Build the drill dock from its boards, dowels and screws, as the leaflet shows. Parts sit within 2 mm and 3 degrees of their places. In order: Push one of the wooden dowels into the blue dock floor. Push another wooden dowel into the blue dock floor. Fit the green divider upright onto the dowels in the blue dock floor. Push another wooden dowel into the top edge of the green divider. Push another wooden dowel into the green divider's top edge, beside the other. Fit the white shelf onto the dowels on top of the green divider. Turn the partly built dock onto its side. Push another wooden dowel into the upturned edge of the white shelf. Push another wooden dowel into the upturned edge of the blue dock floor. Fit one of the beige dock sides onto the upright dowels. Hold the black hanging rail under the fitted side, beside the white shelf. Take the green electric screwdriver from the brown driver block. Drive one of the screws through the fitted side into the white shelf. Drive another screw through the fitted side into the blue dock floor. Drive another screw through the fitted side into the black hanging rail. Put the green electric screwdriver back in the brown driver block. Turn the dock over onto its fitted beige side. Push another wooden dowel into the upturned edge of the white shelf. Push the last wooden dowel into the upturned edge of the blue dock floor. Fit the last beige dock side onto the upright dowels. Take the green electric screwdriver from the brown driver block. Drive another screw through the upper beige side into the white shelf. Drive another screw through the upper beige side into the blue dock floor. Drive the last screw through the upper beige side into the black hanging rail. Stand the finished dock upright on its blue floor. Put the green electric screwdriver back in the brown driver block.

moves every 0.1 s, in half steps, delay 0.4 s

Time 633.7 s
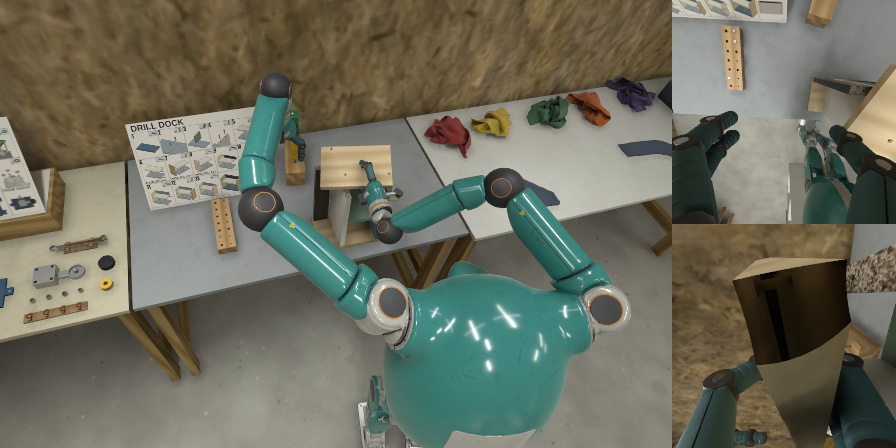C554 R533728469473499596500600501009t500489643i512513646m488517648e609682415 L475714460500600500596500529101t500560646i512442647m488442647e473676388

R500500497489484506500
R500502497489484506500
R501500499490484505500
R500498497490484505500
R500498497490486505500e525488509
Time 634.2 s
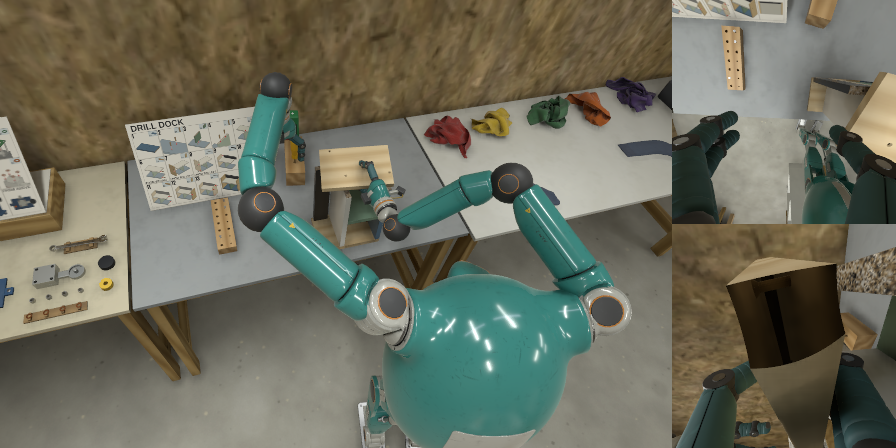C554 R533728468463504593497600495009t500489643i512513645m488517648e612677414 L475714460500600501596500529101t500560646i512442647m488442647e473676387

R501500499492488503500
R501500499495490503500
R500498500496494502500t500534478i500460470m500464481
Re501494499
R500498500499500501500
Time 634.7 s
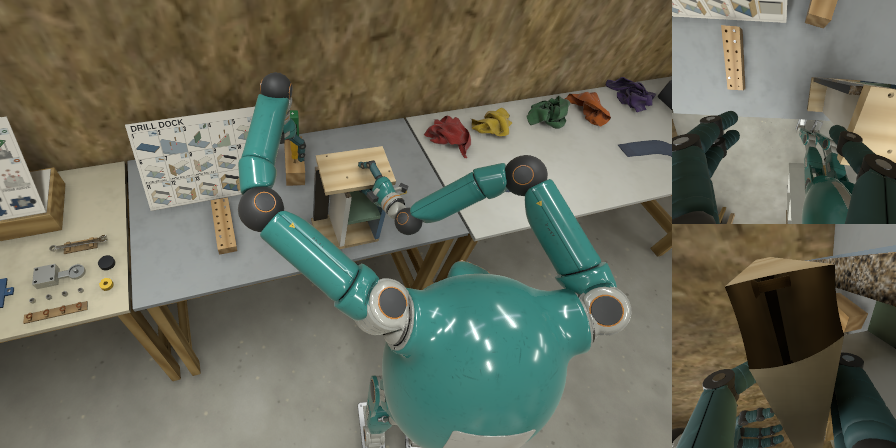C554 R533728468450510586494599485009t500489643i512513645m488517648e620674418 L475714460500600500596500529101t500560646i512442647m488442647e473676388

hold
hold
hold
R496514502504498504500e454478464
R492526503507496507500e419468435
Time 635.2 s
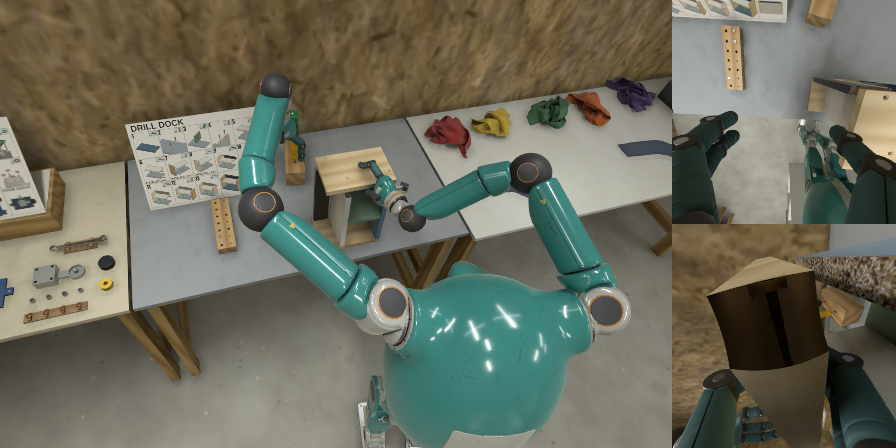C554 R533728467447512584494598481009t500488644i512513645m488516648e622673419 L475714460500600500596500529101t500560646i512442647m488442647e473676388

R493516502e441482452
R499504501501500501500e481494483
hold
hold
hold
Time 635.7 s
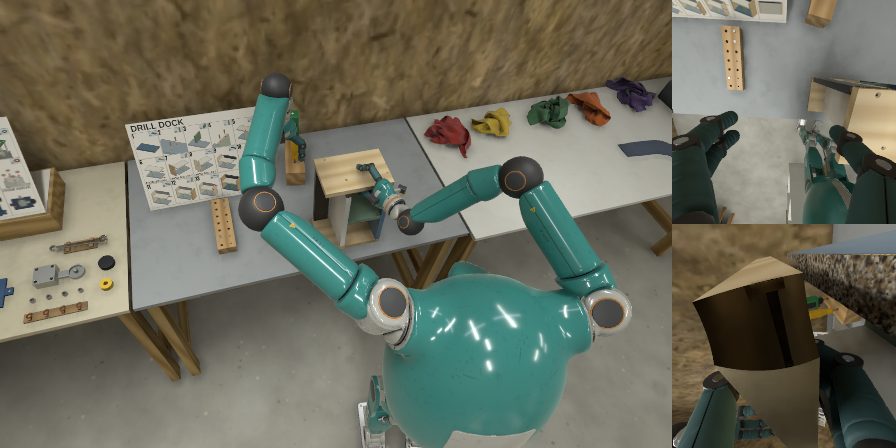C554 R531732468444508583491598485009t500488644i512512645m488516648e613670412 L475714460500600500596500529101t500560646i512442647m488442647e473676388

hold
hold
hold
L523490504503500500500
L547488510
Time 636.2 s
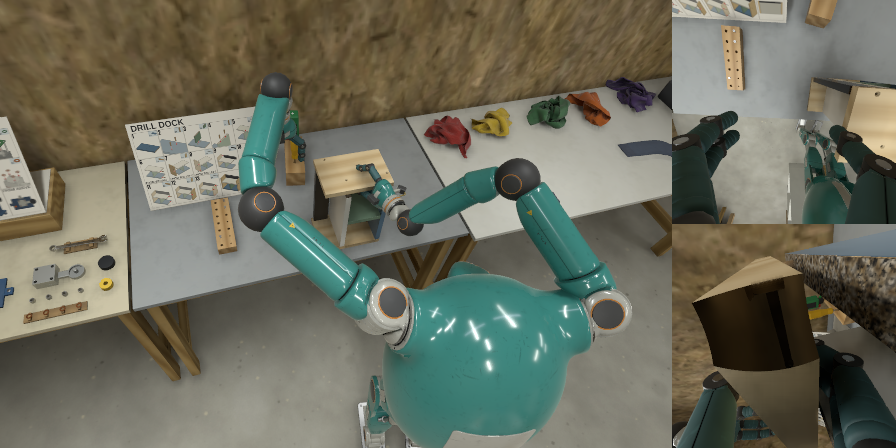C554 R531732468445508583491598485009t500488644i512512645m488516648e611669410 L475714460500600500596500529101t500560646i512442647m488442647e473676388

R501500499 L572492519
L586498526
R501502501 L594496530500502500500
R500502500501500501500 L597496530
L595498529
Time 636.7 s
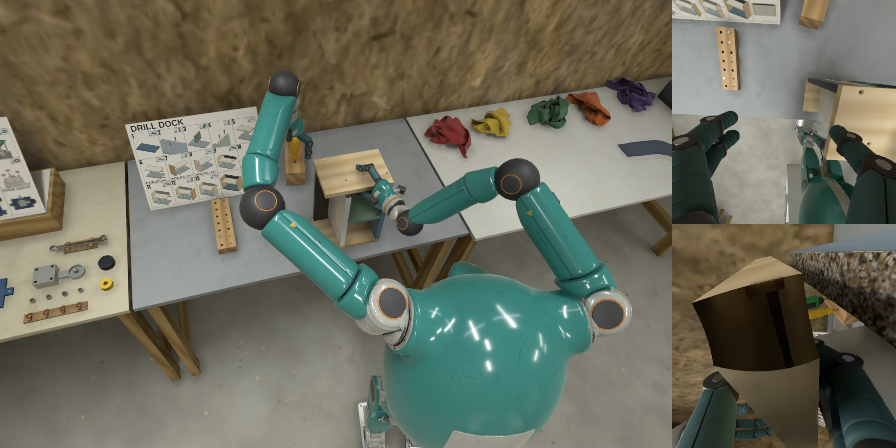C554 R531732468445508583491598485009t500488644i512512645m488516648e611669410 L482712461500600502596500529101t500560646i512442647m488442647e474675388

R501500499e494498495 L592498529499500499500e548488543
R503500500e493498493 L594498530
R501502499e496500496 L592498529
R500504500e496504499 L584504527500502500500
R500506500t500534478i500460469m500466482e494504497 L571514523
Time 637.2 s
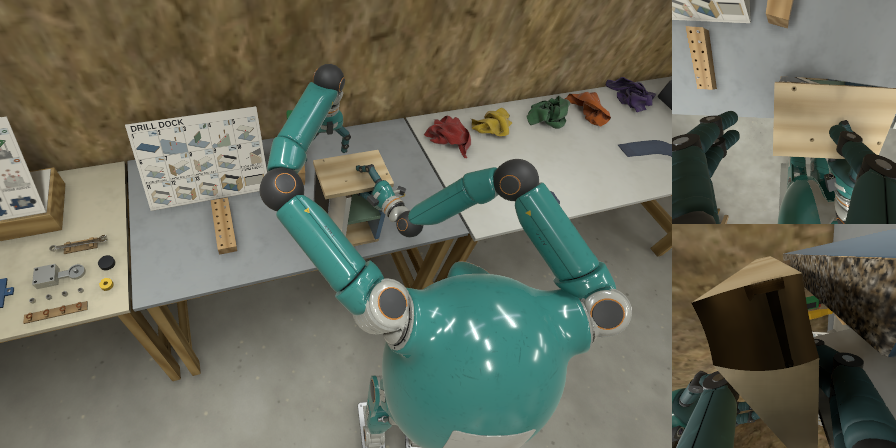C554 R532732468445507583491599486009t500488644i512512645m488516648e610670410 L508712469500600501596500528101t500560646i512442647m488442647e483674399

R500506500 L548536516
R500506500 L526552507
L509556502
R500506500 L501550501
L500538500
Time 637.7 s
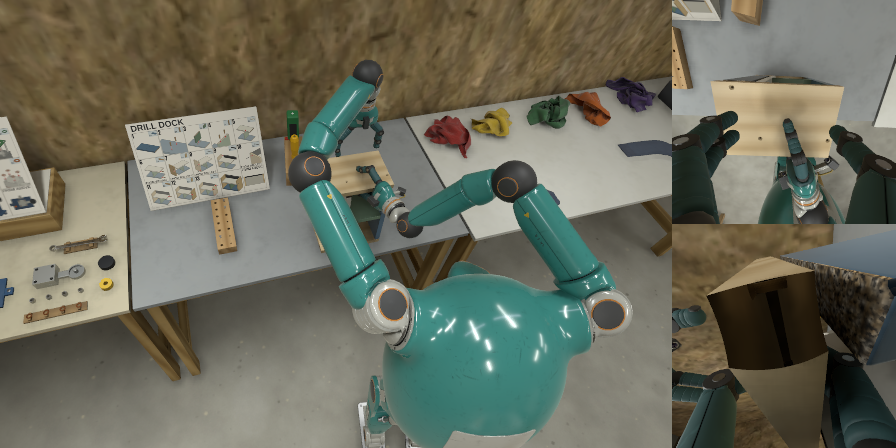C554 R532733468445507583490599486009t500488644i512512645m488516648e609670409 L530714476500600501596500527101t500560646i512442647m488442647e497672410

L500526500
L501512501
L501504501
hold
L500500500
